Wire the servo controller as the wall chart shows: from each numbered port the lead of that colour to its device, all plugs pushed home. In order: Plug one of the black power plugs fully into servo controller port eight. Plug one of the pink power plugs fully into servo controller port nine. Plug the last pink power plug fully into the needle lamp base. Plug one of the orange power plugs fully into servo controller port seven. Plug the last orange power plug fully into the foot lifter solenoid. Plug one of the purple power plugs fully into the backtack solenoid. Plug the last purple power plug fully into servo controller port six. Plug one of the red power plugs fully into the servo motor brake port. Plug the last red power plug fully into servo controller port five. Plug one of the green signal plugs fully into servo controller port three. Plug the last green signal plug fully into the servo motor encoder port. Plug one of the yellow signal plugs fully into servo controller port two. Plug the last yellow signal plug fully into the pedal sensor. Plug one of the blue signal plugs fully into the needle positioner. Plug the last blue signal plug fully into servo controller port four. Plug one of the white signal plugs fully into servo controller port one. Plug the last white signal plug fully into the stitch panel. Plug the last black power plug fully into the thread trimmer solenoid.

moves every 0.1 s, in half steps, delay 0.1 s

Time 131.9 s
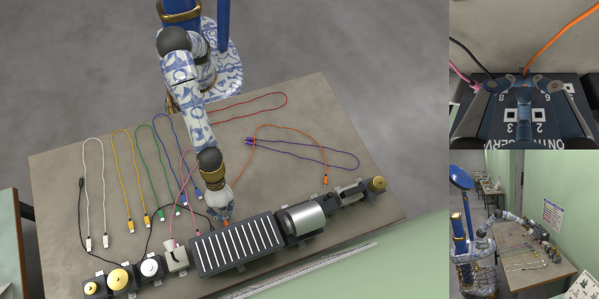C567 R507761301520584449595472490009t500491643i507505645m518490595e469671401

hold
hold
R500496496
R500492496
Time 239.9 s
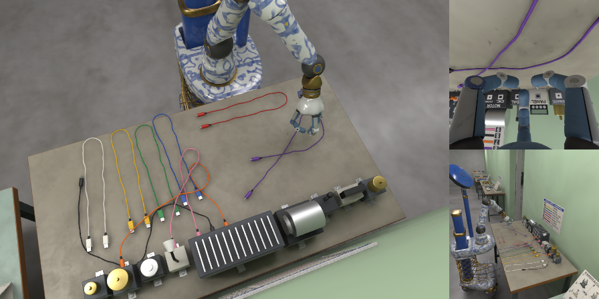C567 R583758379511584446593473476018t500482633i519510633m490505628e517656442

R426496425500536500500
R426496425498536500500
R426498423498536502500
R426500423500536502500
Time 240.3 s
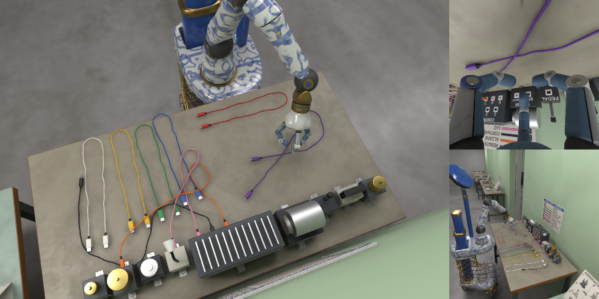C567 R564757362495584446582472450030t500477633i520511633m480511633e516657438

R428502425500536500500
R428504425498536500500
R430506425498534500500
R430510423498534500500
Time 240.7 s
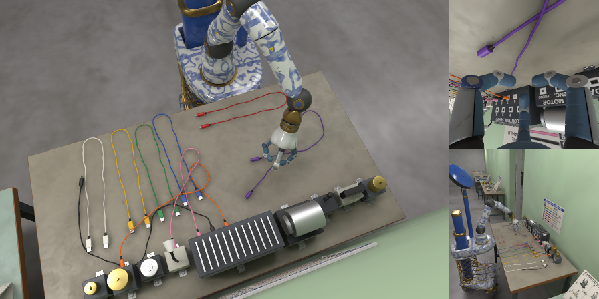C567 R548757345481584449566473430030t500477633i520511633m480511633e516660429

R430516423498532500500
R434522429498528500500e497532440
R452526449498520500500
R470524468498510500500
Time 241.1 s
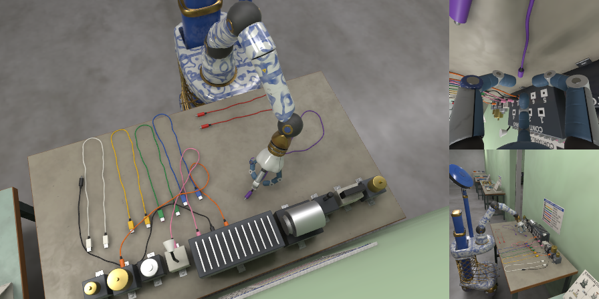C567 R534761329469584455548473416030t500477633i520511633m480511633e517666418

R489514485498504500500
hold
hold
hold
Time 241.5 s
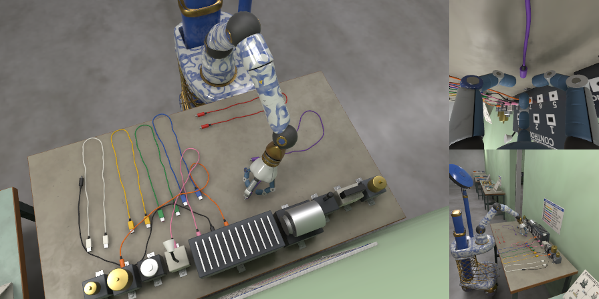C567 R529764325467584457543472414030t500477633i520511633m480511633e517669413

hold
Rm510494503
Rm511494503
Rm519489485
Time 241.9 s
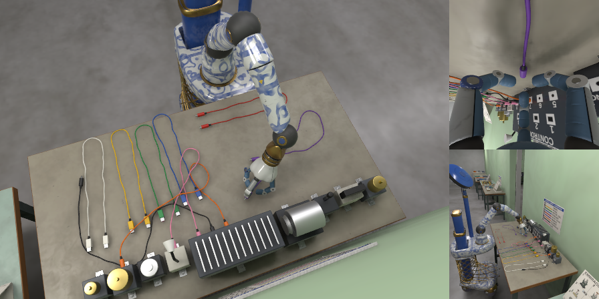C567 R530764325467584456543472414027t500477633i520511633m484509635e517669413

Rm519489483
Rm517490482
Rm514492480
Rm512493479
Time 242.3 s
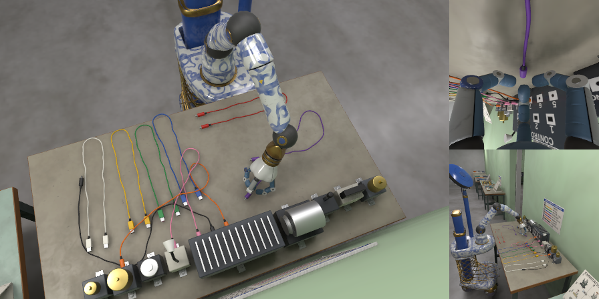C567 R530764325467584456543472414019t500477633i520511633m506497617e517669413

Rm510494481
hold
hold
hold
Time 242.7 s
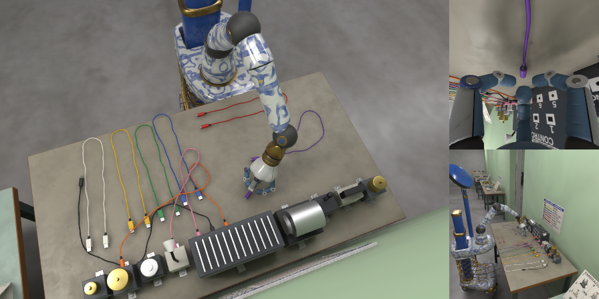C567 R530764325467584456543472414028t500477633i520511633m517490596e517669413

R494506496
R487514491
R487522491
R492524495
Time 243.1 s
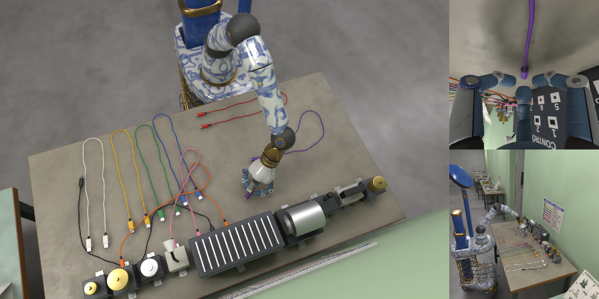C567 R528766324467584456543472414029t500477633i520511633m518489595e517669413

R496524496
R500518498
R500510500
R500504502
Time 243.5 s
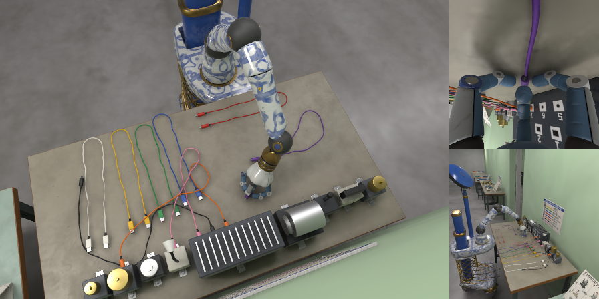C567 R527771323467584456543472414029t500477633i520511632m518489595e517671410

hold
hold
Rt500501505i490494503
Rt500516506i489493503
hold
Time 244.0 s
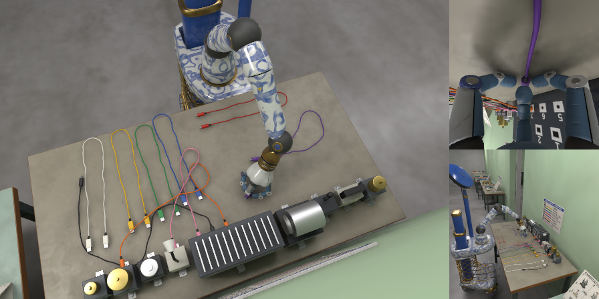C567 R527771323467584456543472414027t500478633i518510633m518489595e517671410

Rt500511503i495497500
Rt500504501i495494497
Ri495492496
hold
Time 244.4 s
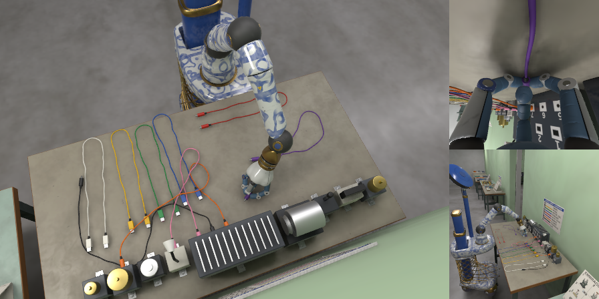C567 R527770324467584456543472414016t500490640i513511638m518489595e517671411

Ri494492496
hold
hold
Rt500515499i487489497
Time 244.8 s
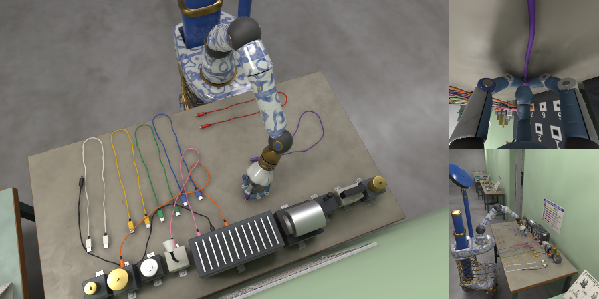C567 R527770324467584456543472414016t500490640i512510638m518489595e517671411

Rt500516499i487489496
Ri487487494
Rt500511496i487483491
Rt500509495i487481490
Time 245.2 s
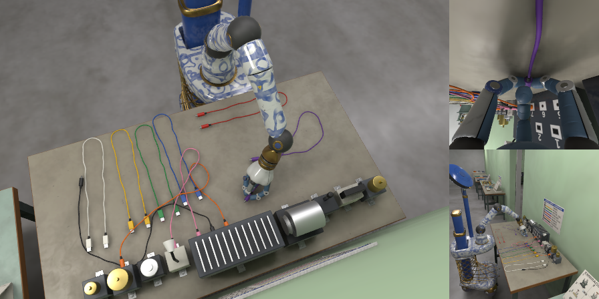C567 R527770324467584456543472414014t500495644i511515642m518489595e517671411

hold
hold
hold
hold
R502498498
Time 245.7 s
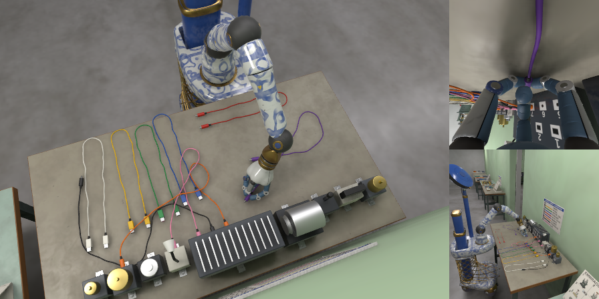C567 R527770324467583456543472414014t500495644i510515642m518489595e517671411

R504488502
R513474515
R522458526
R522442522500496500500
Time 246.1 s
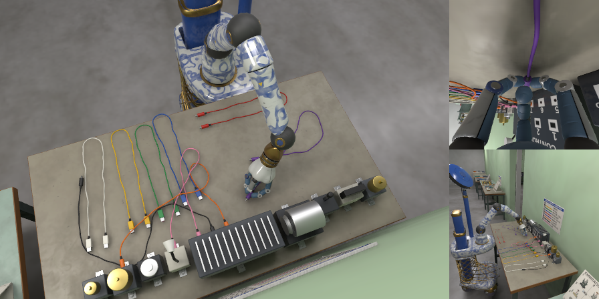C567 R529766326467584456543472414014t500493645i510514642m518489595e517669413

R519426513502492500500
R531420510502482500500
R551422514502474502500
R566436519500468502500
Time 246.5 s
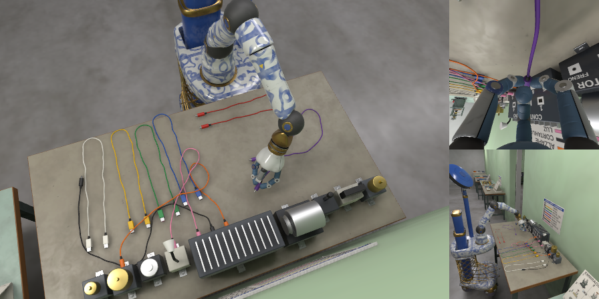C567 R534753329470584454549472417014t500493645i510514642m518489595e515664420

R572452521500466500500
R576464522502464500500
R580470524502464500500
R584478526500464500500
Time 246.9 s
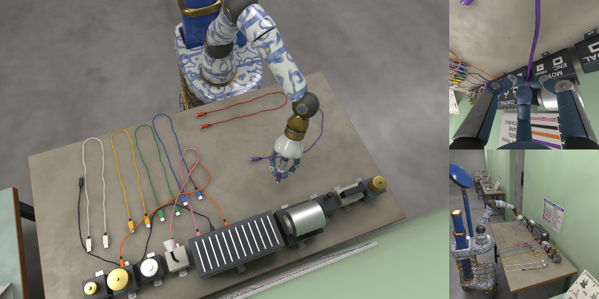C567 R552740334484584449571474434014t500493645i510514642m518489595e515661427

R590484529500464500500
R595488531502466500500
R599492531502468500500
R599496533500470498500
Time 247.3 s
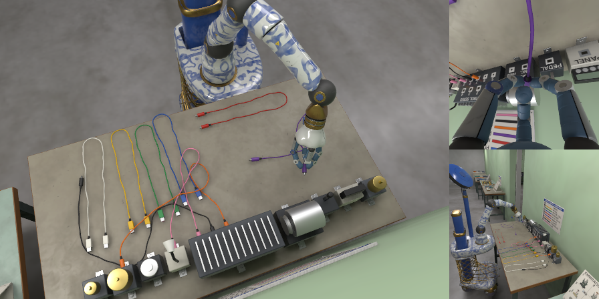C567 R572737340497584446585474454014t500493645i510514642m518489595e517661428

R601498535500470498500
R599502533502472500500e527518480
R601506531502476500500e532524476
R600512529500478500500
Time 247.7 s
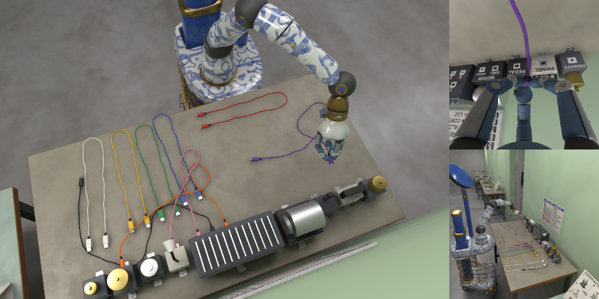C567 R594737347508585448593475473014t500493645i510514642m518489595e522663426

R598516527500478500500
R598526521500482498500
R591532515500486498500
R565530507500490498500
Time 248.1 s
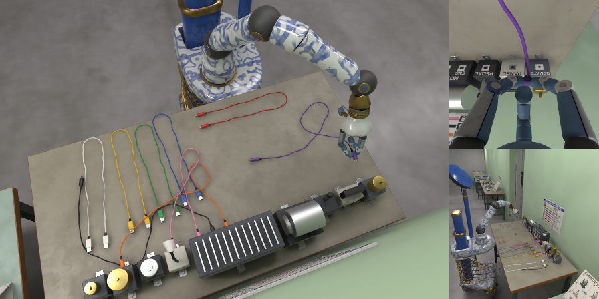C567 R615742352515585450596475486014t500493645i510514642m518489595e532670421

R534520499
R510510497
hold
hold
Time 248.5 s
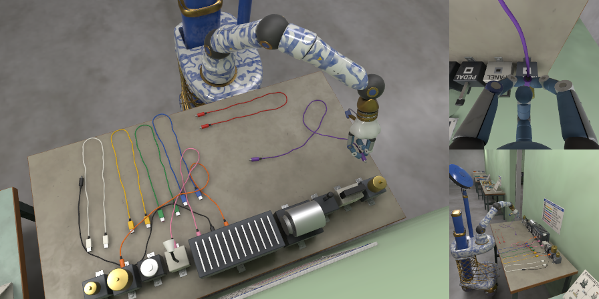C567 R622746353517585450596474489014t500493645i510514642m518489595e539675418

hold
hold
R503520492
R507542485
R510558479
